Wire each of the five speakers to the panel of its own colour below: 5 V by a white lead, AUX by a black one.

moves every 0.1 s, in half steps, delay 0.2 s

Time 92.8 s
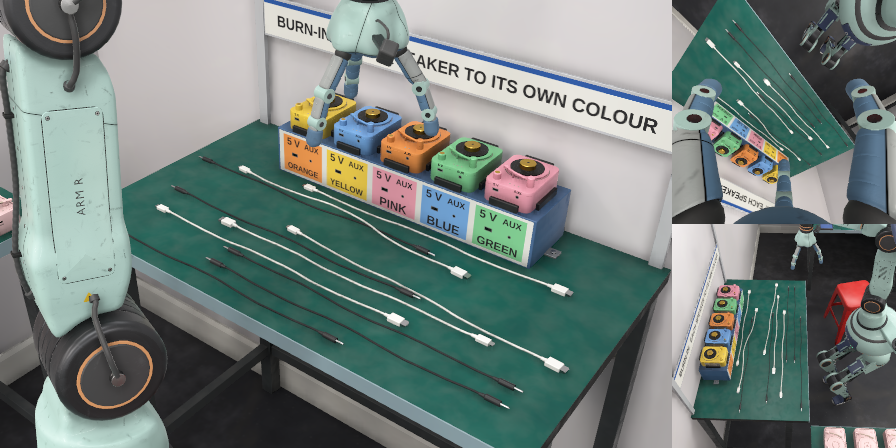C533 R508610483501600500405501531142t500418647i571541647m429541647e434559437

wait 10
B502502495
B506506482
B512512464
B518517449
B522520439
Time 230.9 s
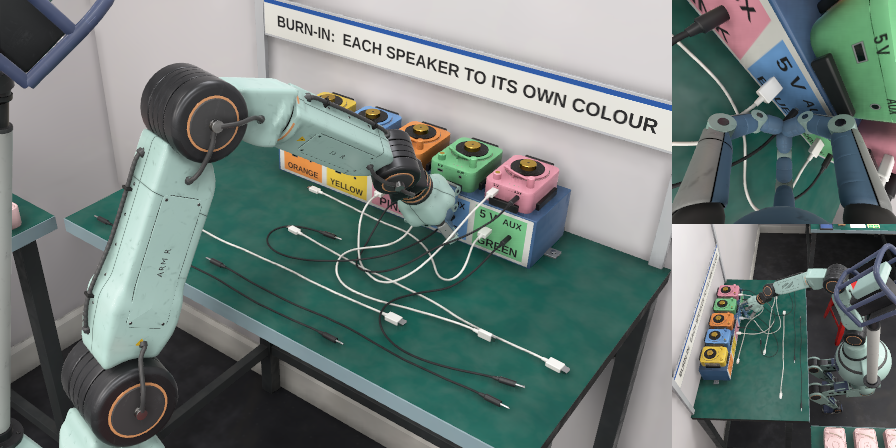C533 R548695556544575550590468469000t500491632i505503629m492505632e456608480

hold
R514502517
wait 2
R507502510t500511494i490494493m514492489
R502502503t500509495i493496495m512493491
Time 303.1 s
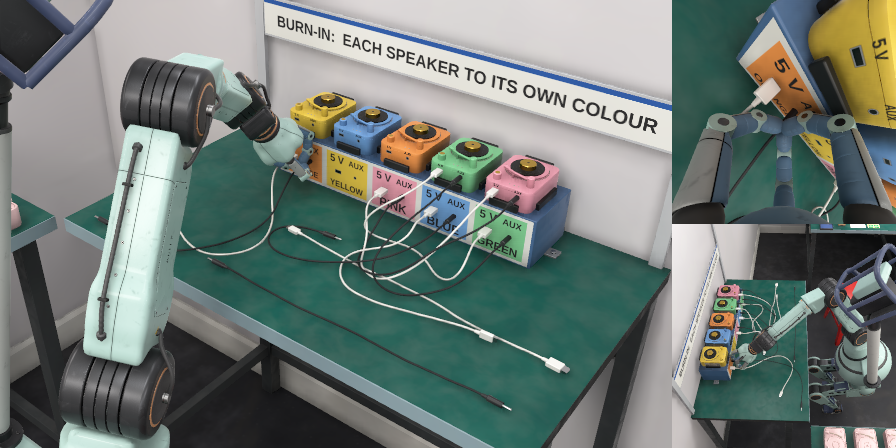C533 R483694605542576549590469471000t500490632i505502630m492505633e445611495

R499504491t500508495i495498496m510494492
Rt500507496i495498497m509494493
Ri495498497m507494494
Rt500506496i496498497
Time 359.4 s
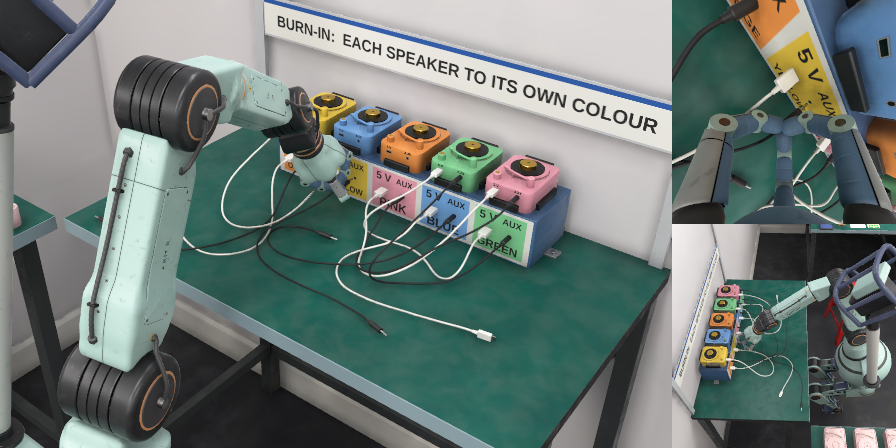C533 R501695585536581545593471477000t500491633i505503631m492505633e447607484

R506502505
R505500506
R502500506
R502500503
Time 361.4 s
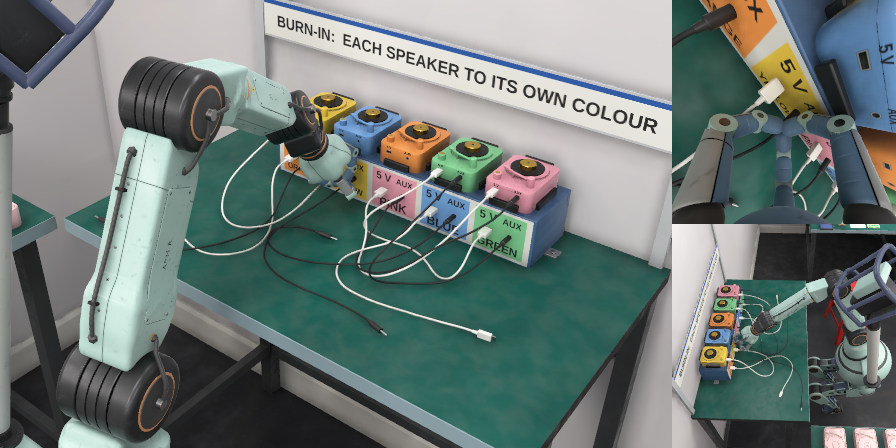C533 R504694589540577550592468475000t500491633i505503631m491504633e449608486

hold
hold
hold
hold
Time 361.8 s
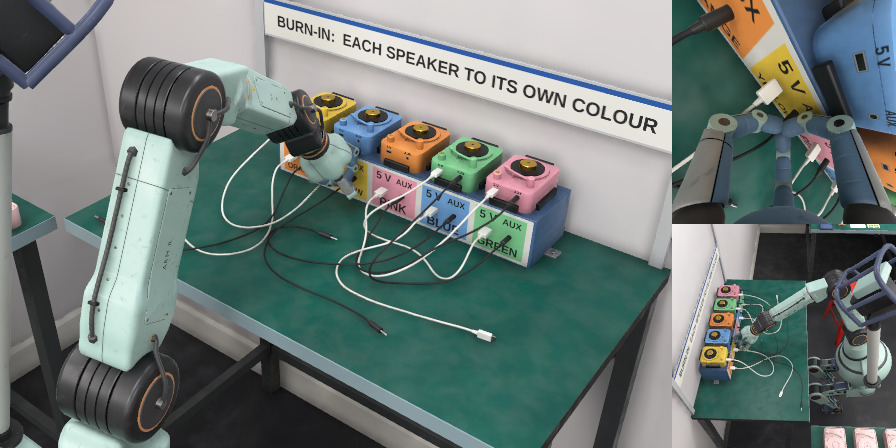C533 R504694589540577550592468475000t500491633i504503630m491504633e449608486

hold
R504504509t500512492i489493491m517492487
R501504504t500510494i492495494m514493490
R497504500t500508495i493496495m512494492
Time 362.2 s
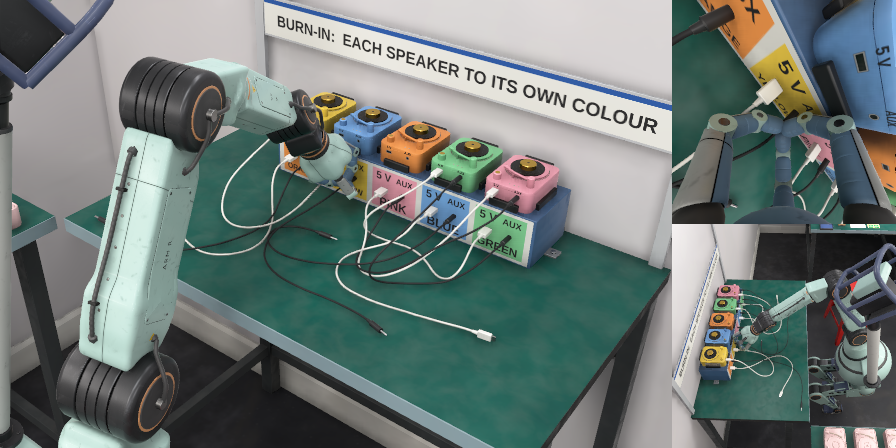C533 R504694589540577550592468475000t500491633i504503630m491504633e448608486

R495504496t500507495i494496496m511495493
R497504495t500506495i495497496m510495493
Rt500506496i496497497m509495494
Rt500505496m508495494
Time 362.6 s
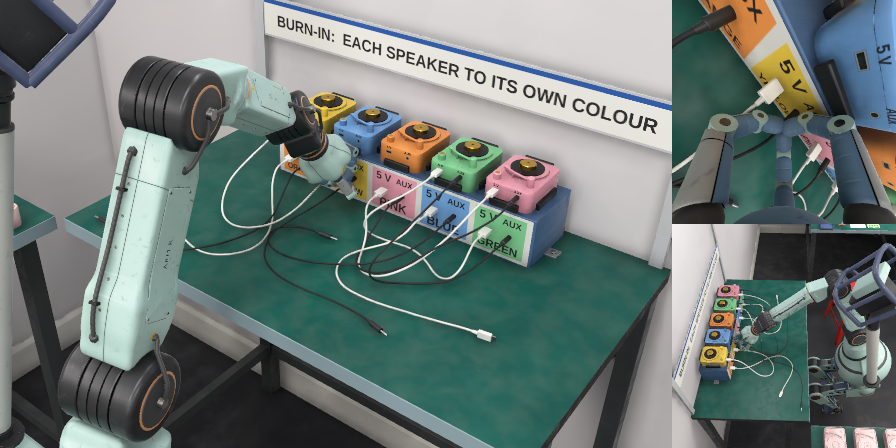C533 R504694589540576550592468475000t500491633i505504631m492505634e448607485

Rt500505497i496497497
Rm507495495
Rt500501498i499499499m504497496
Rt500495499i505502500m497501498
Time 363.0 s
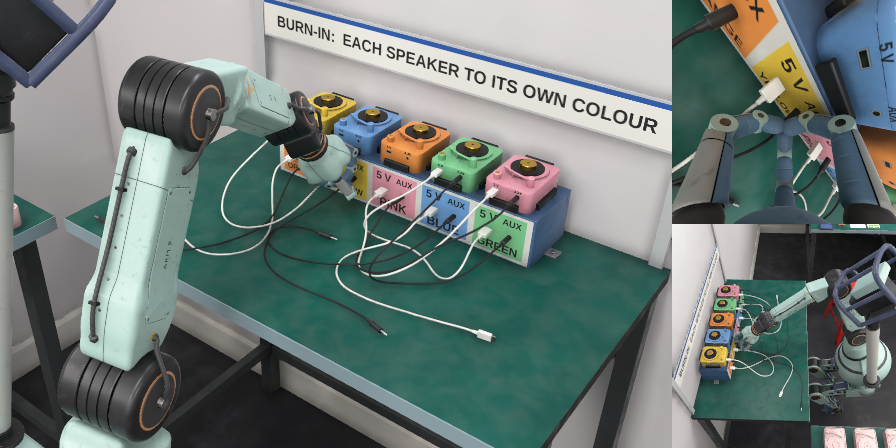C533 R504694588540577550592468475000t500492633i505504631m492505634e448607485

Rt500491500i509505501m493503499
Rt500491500i509505501m492503499
Rt500493500
Rt500495500i504502501
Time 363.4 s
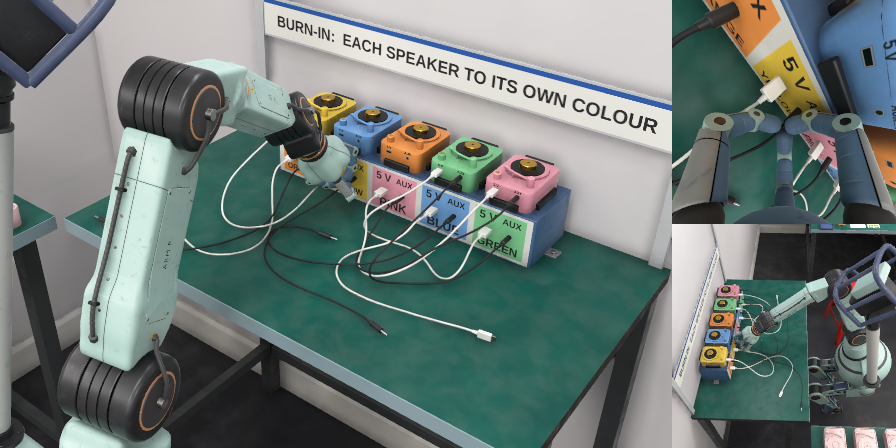C533 R504695588540577550592468475013t500485632i512507632m488507632e448607485

Rm499501501
Ri504502502
hold
Rt500499501
Ri504503502
Rt500500501i505503502
R498498501i505503503
R494490495t500500501
R488480484498500501500t500500501
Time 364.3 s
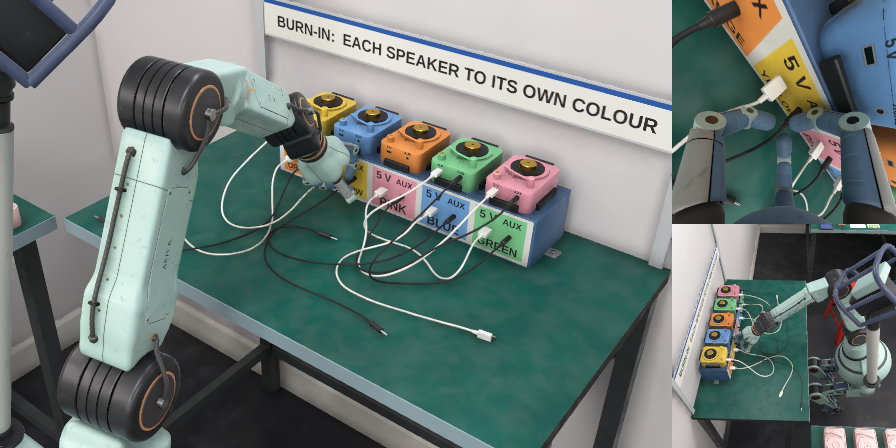C533 R503695588540577550592468475019t500481633i514508632m485509633e448607485

R480468472494500505500i502501501
R473460465487502509500t500501500i498499499
R474470467487514512500t500501499
R479484474489526513500
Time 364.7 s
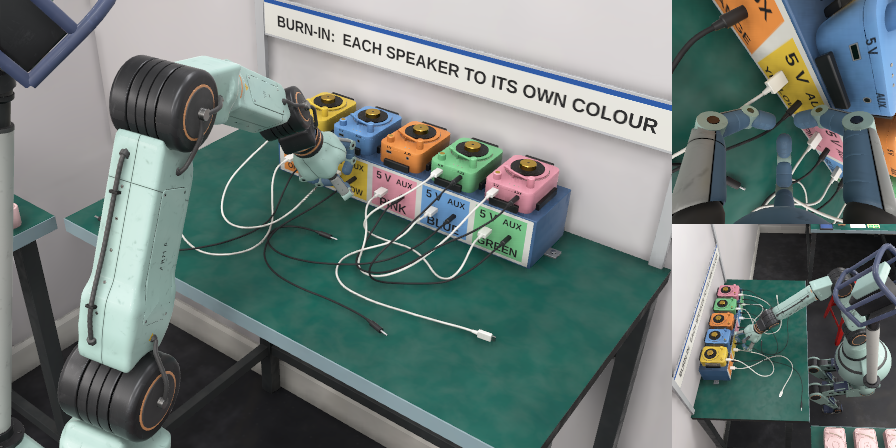C533 R500689583539579548592470476022t500481633i518511634m485509633e445604479

R485496479491534511500
R488502484493536507500i499499499
R490504485495536506500
R490504485495538506500
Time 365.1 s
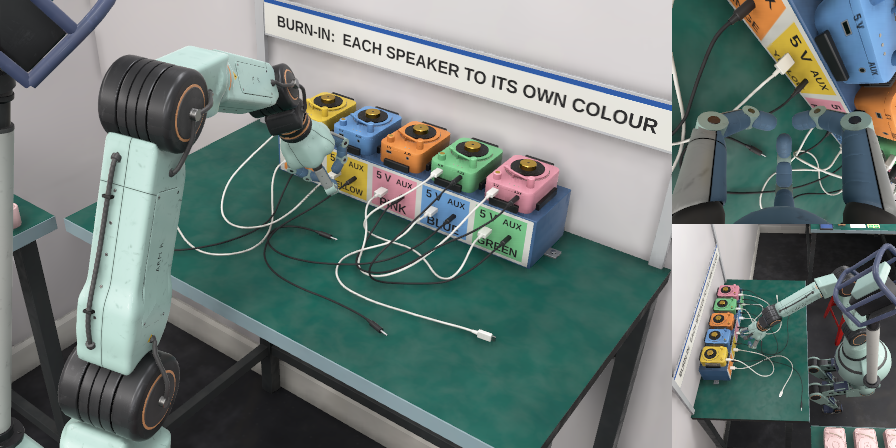C533 R496686577539585534588475460020t500482633i516509633m485509633e444604479

R488506484495538506500
R488508484495536506500
R488508484496538505500
R487510485496538505500
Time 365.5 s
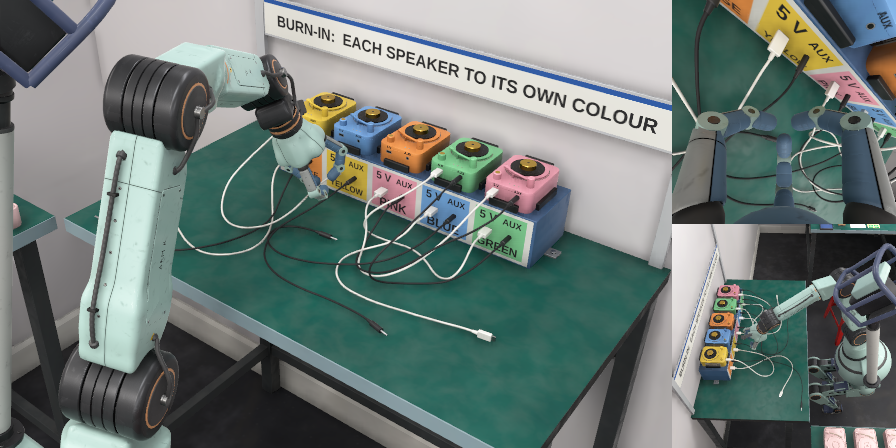C533 R493688574543588519575478437019t500482632i515509633m485509633e445605482

R487512485497536507500
R486514483499536506500
R484514482498536504500
R483516483498538504500
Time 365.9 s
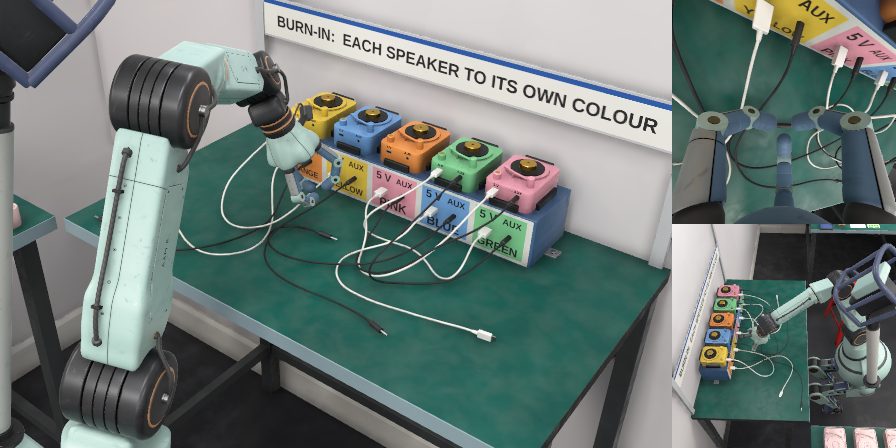C533 R491690570542590506555479419019t500482632i515509633m485509633e445607485

R483518483499538506500
R483518483501536504500
R486520488500536503500
R493522493500532503500
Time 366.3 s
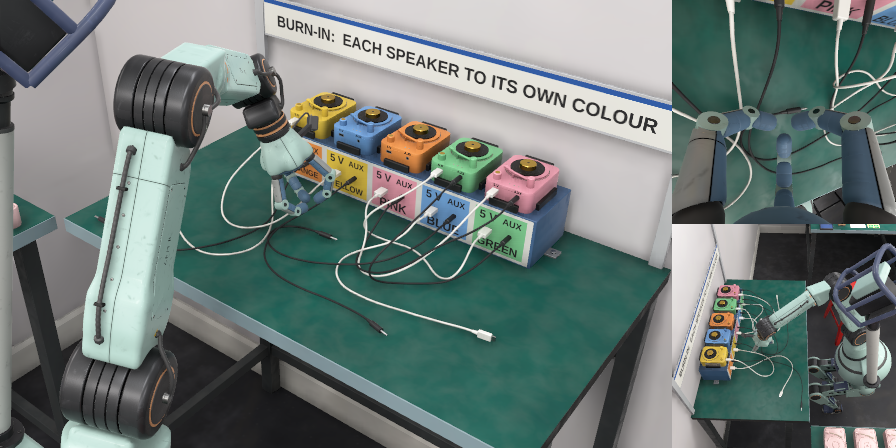C533 R487694565539592494531481407019t500482632i515509633m485509633e445608489

R505522506500520503500
R514522519500508503500
R512514516
R503506505500500500500
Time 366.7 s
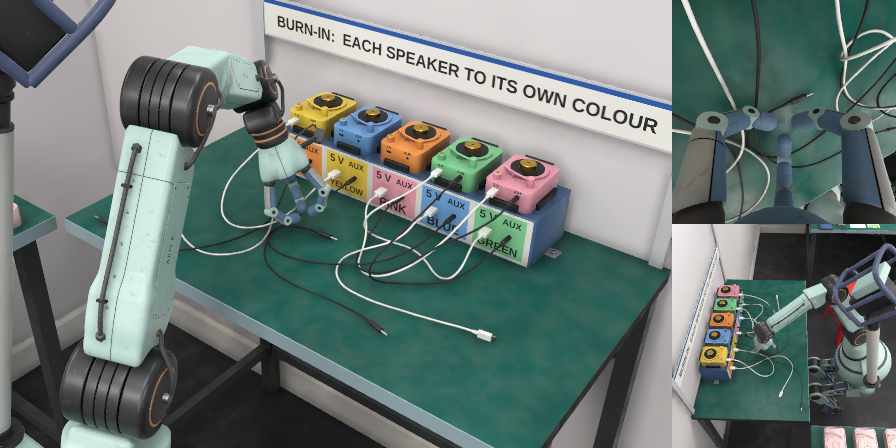C533 R486699565535593487513481403019t500482632i515509633m485509633e447611494

hold
hold
R513504493501500502500
R526510484502498503500
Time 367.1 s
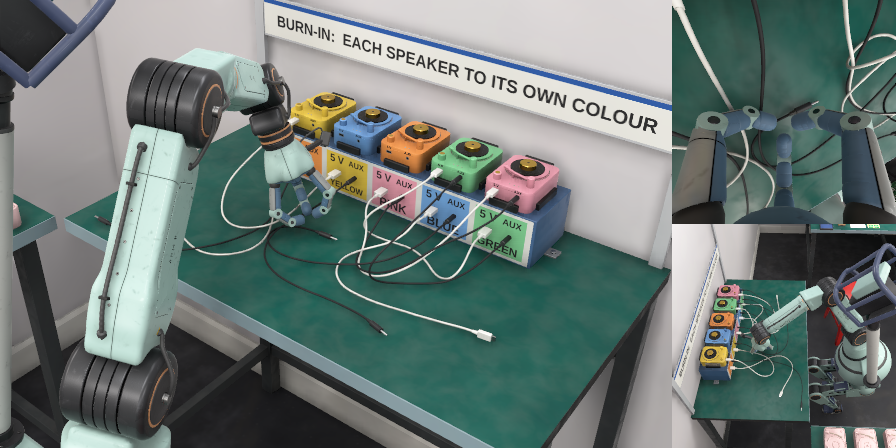C533 R487700566535593486512481403019t500482632i515509633m485509633e447612495

R527518483503498505500
R521522488
R514522492
R505518497
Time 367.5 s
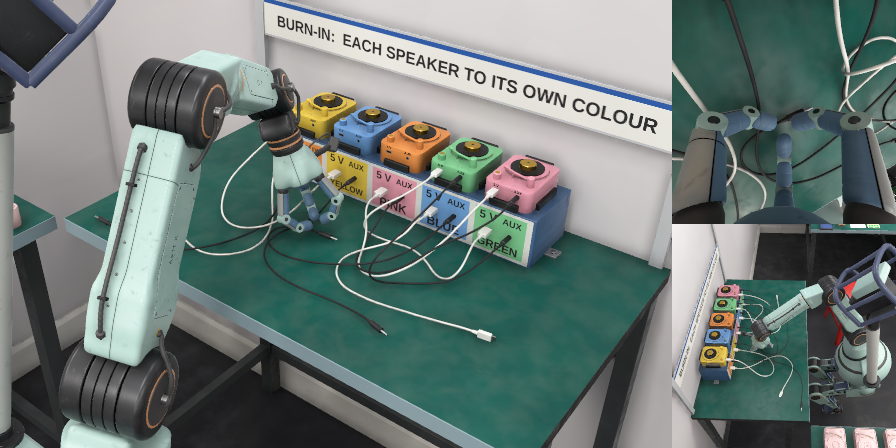C533 R492703564533594488514483402019t500482632i515509633m485509633e449611494

R500510500
R500504500
hold
hold
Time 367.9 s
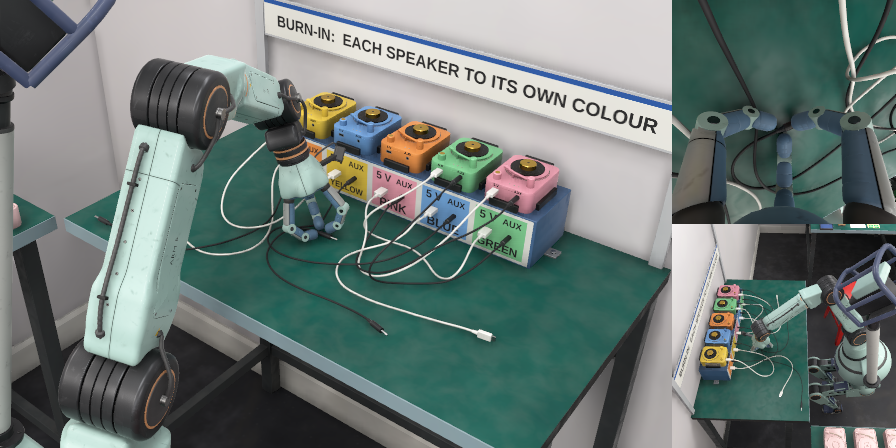C533 R493706563533594488514483402019t500482632i515509632m485509633e449612494

Rt500504500i496498500m504497500
hold
R499502498t500504500i496498500m504497500
Rt500504500i496498500
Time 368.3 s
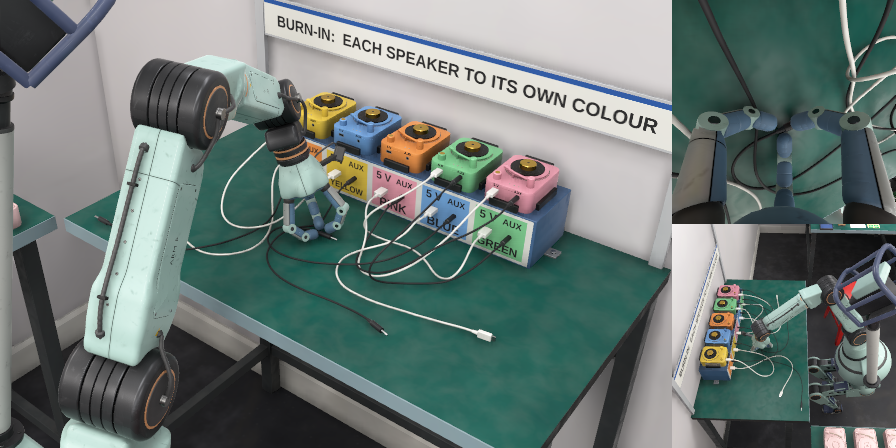C533 R493706563533594488514483402014t500484632i513507632m487508633e449612494

Rt500504500i496498500m499500500
Rt500500499i498500499m502499499
Rt500502498i495499497m505497497
Rt500504497i493497495m508495495
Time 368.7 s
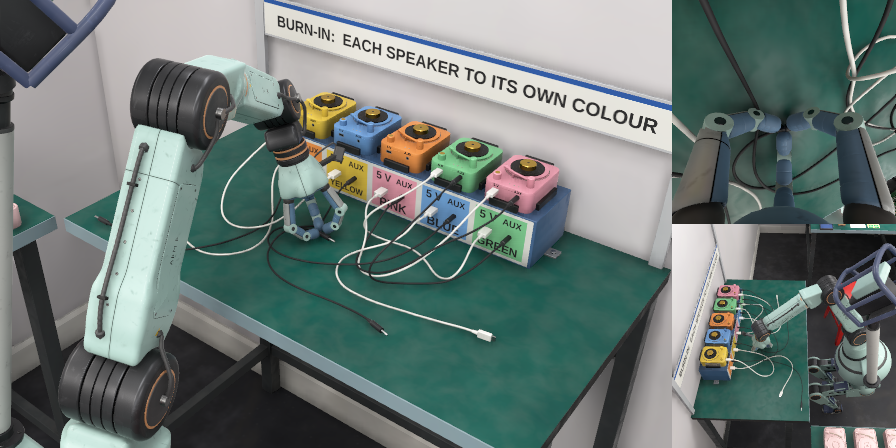C533 R493706563533594488514483402010t500488632i511505633m488507633e449612494

Ri491497495m509495495
Ri492498495
Rt500503499
Ri493501497m509495495
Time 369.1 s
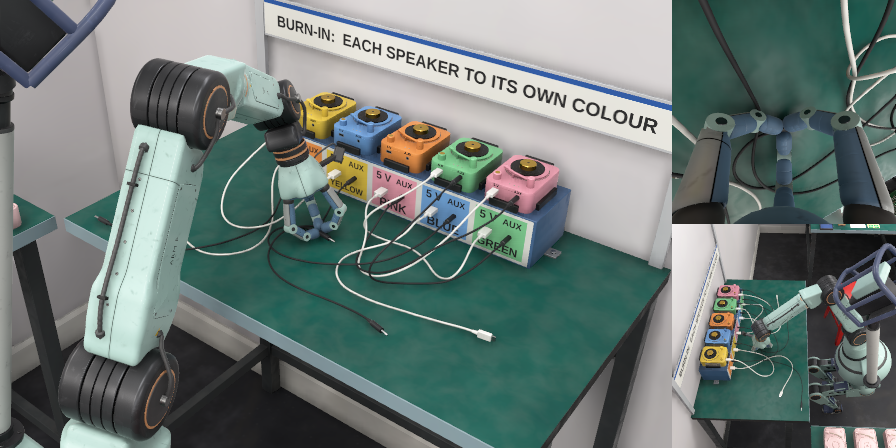C533 R493706563533594488514483402005t500490631i510501631m489507633e449612494

hold
Rm509494494
Rt500503499i492501497
hold
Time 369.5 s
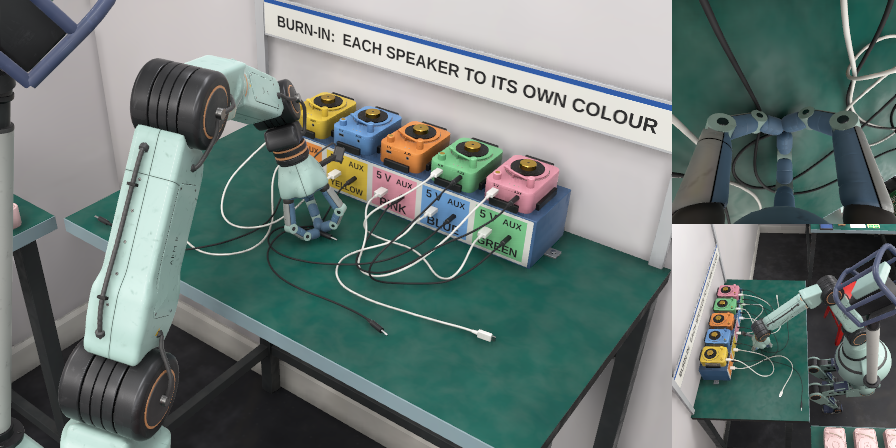C533 R493706563533594488514483402005t500491631i510500631m490507633e449612494

hold
R500504500t500503498m509494494
hold
Rt500502499i493501497m508494495
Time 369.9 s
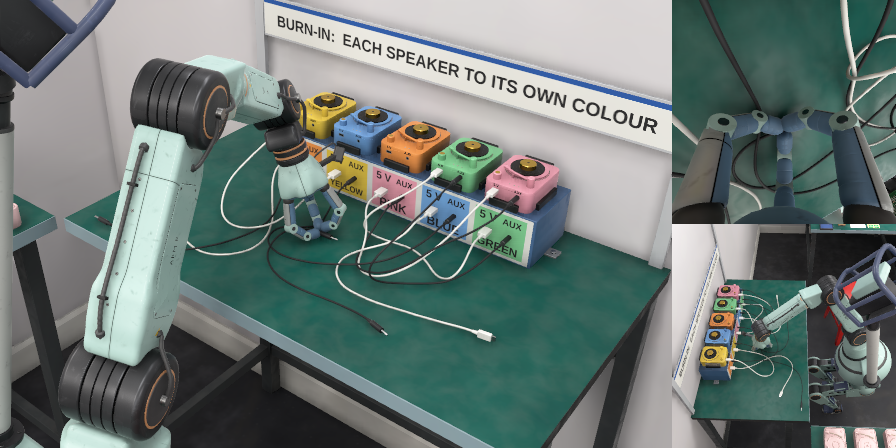C533 R493706563533594488514483402004t500491631i510500631m490507633e449612494

R503500500i493502497
R503494500i493502498m507495496
R500484500t500503498i492501497m509494494
R496472501i491501496
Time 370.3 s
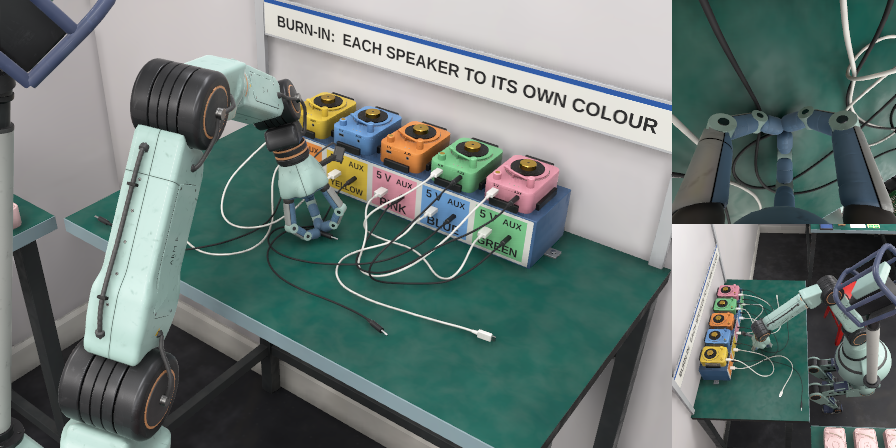C533 R493705563533594488514483402004t500491631i510500631m490507634e449612494

R495466503t500504498m510493493
R495466503
R497474502
R498488501i495499497m506494494
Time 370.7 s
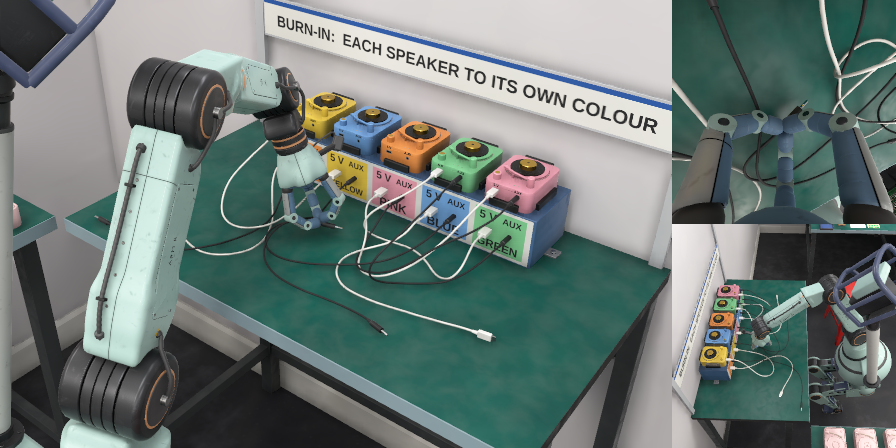C533 R492698564533594488513483402000t500491632i507502631m494506633e448610492

Rt500503498i496499498m504495495
hold
hold
R491482504
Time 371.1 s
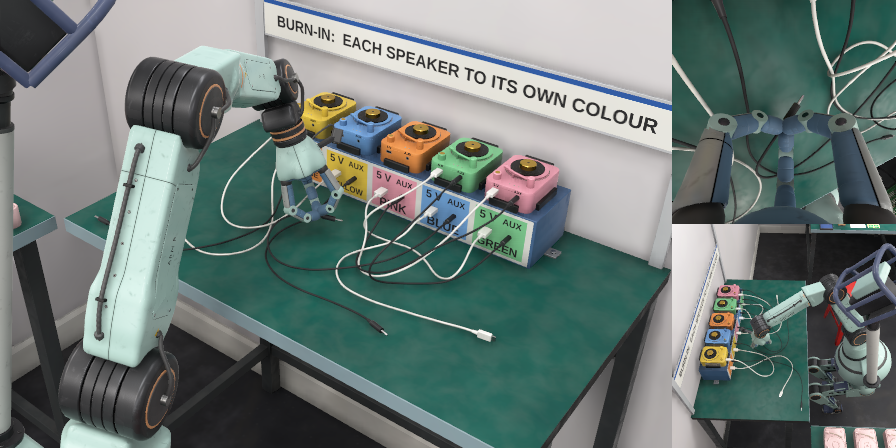C533 R492697564533594488514483402000t500491632i507502631m494506633e448610492

R479462508
R468440513500496500500
R463424517500492500500
R471428518500482497500
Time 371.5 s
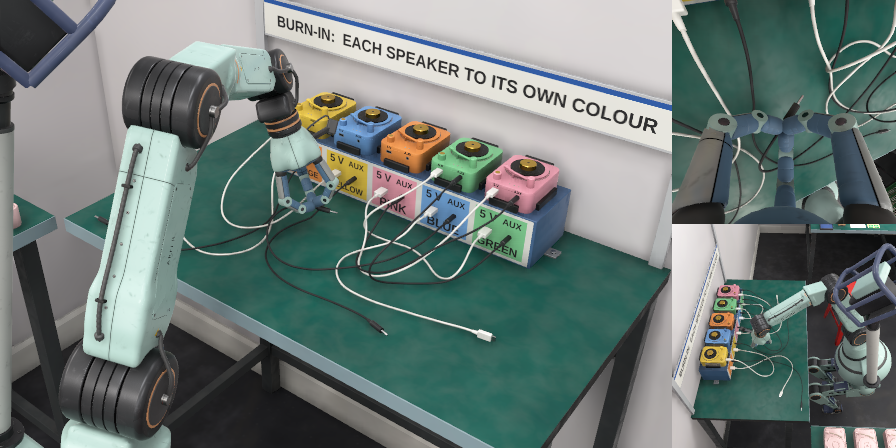C533 R488689565533594489515483403000t500491632i507502631m494506633e446609490

R486444518503472493500i495499497m505494495
R501464514501466492500i496499498m504495496
R511482509501464492500
R516490508503464490500
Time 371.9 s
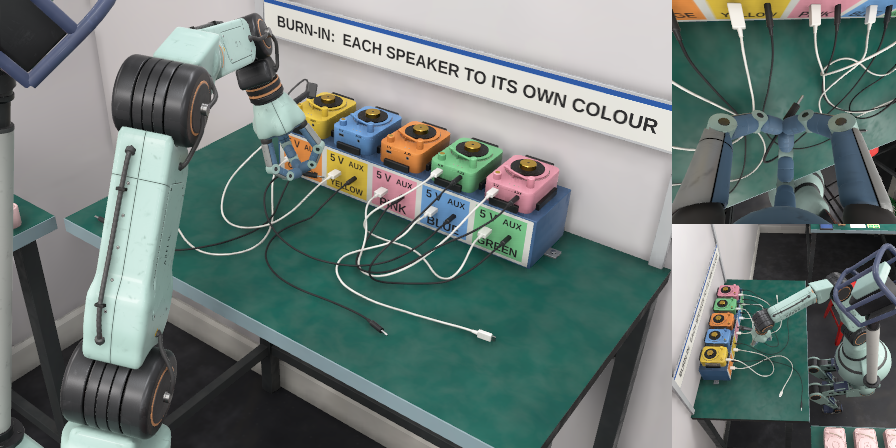C533 R484676569538592496532483407000t500491632i507502631m494506633e444607487

R517490510503464490500
R517490510503464490500
R516492508501464492500
R516490508501464492500
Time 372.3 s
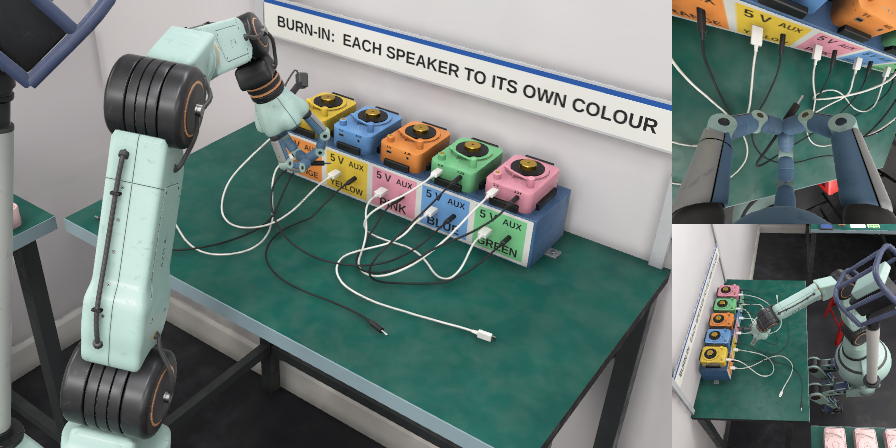C533 R488674572544589509555481419000t500491632i507502631m494506633e444605481

R517490510503464490500
R517490510503464490500
R519490509503464490500
R517490510504466492500
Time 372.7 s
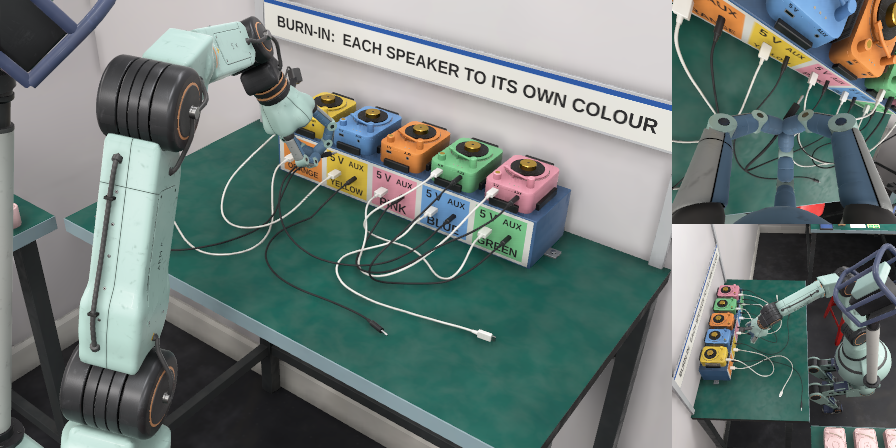C533 R492672574546586522574477436000t500491632i507502631m494506633e443603476

R517494510503468493500
R522512521501476494500
R528530532502486496500
R527530535502494499500
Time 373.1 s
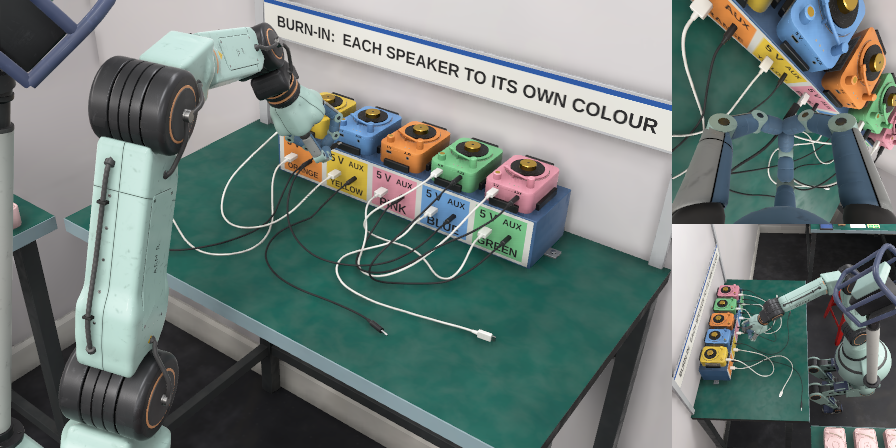C533 R496671577544583534585474454000t500491632i507502631m494506633e443603474

R521516526
R512506516
hold
R500500500
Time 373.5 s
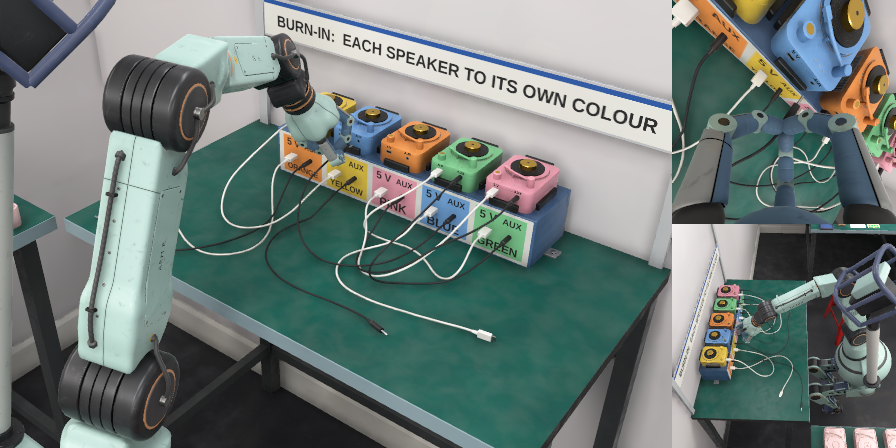C533 R500676583543583535586474456000t500491632i507502631m494506633e445605480

hold
R500500500
R503498505
R507494513
R508496511
R507498510
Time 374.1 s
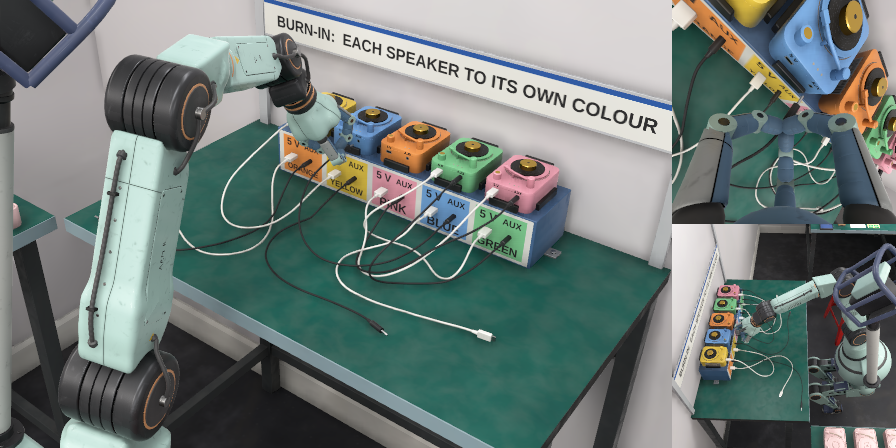C533 R501675584544583536586474456000t500491632i507502631m494506633e446606482

R505500506
R503502505
R505502504
R506502505
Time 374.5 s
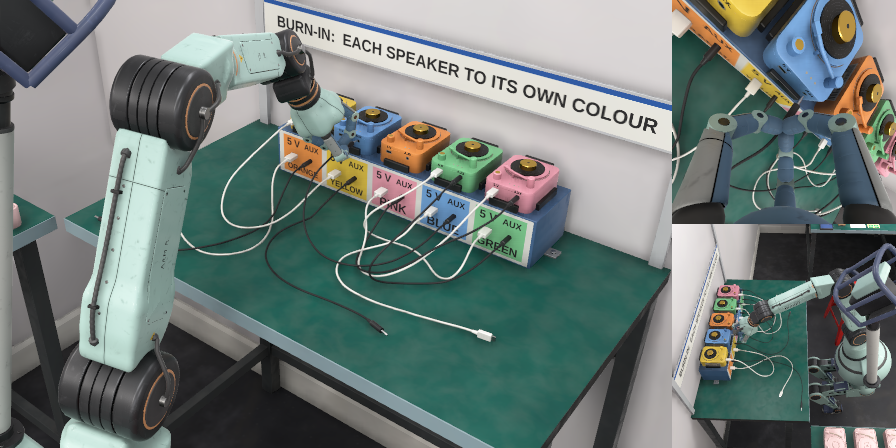C533 R502675586543583535586474456000t500491632i507502631m494506633e446606483

R506500505
R503500505
R502500503
hold
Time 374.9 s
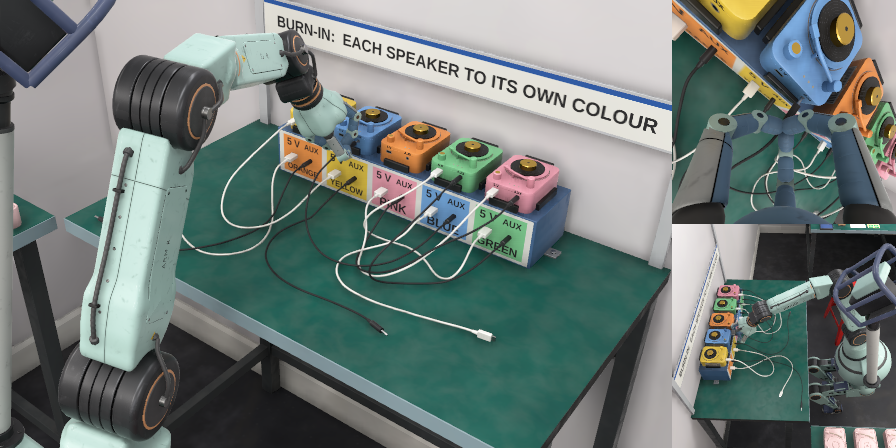C533 R503675587543583536586474456000t500491632i507502631m494506633e447607484

hold
Rt500504498i494499497m506494495
R501500502t500507496i491496494m510492491
R503500505t500508494i489495492m512491489
R506502508t500509494
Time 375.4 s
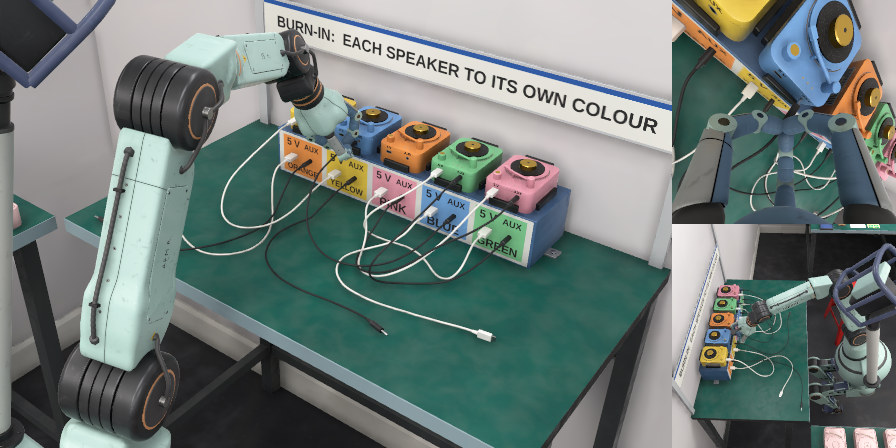C533 R504675587544583536586474456000t500491632i506502631m494506633e447607485

R508502511i489495492m512490489
R508500511
R508500511t500510493i487494490m514489487
R509500513t500511492i486493488m515489485
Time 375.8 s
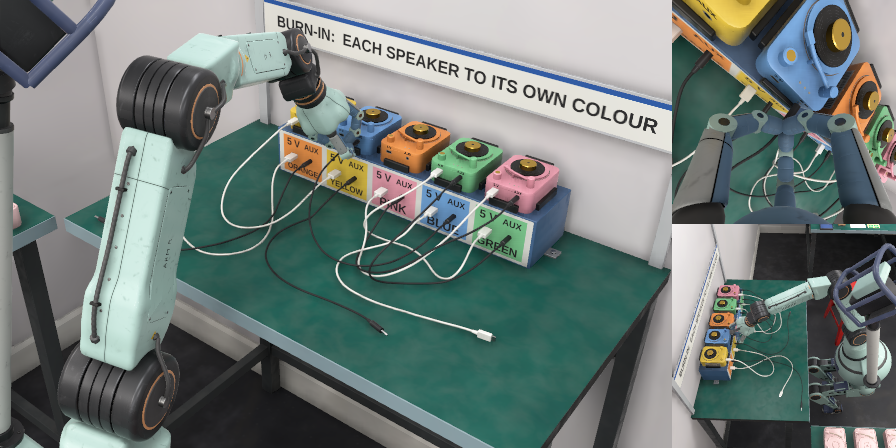C533 R505675589544583535586474456000t500491632i506502631m494506633e447608486

R509500513t500512491i484493487m517488484
R512500516
R512502516
Rt500513491m517488483
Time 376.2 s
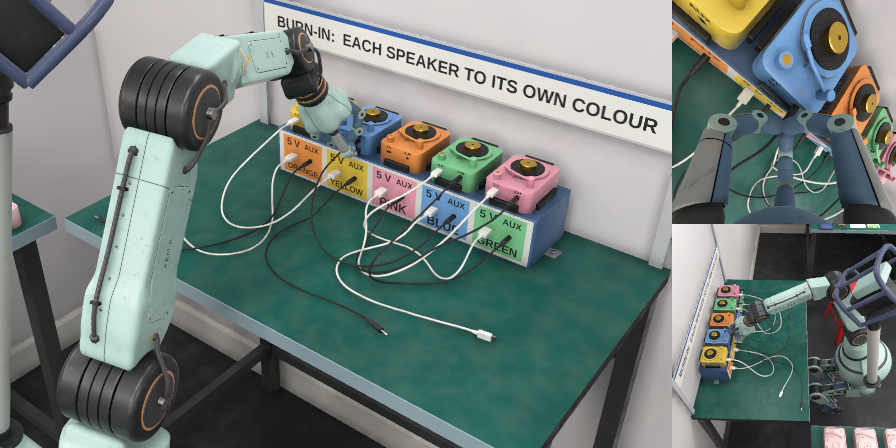C533 R506675590543583535586474456000t500491632i505502631m493506633e448608488

hold
hold
R505500506t500510493i489494490m514489486
R501500502t500508495i491495493m512490489
R498502497t500507496i493497495m510492491
